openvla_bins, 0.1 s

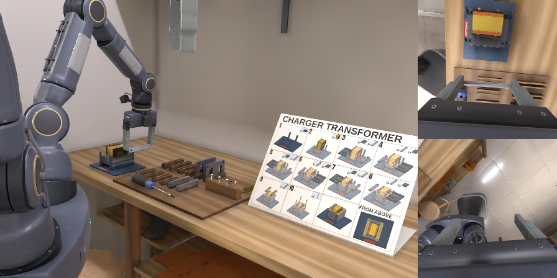R -40 -141 598, -3 97 25, 20 25 -95, 110. L -248 18 1443, -13 94 31, 67 -15 73, 96. Base. Camera 493, 3 -97 -25

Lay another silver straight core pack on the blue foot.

128 128 128 128 128 128 255 113 121 140 119 130 117 213 128 128 128
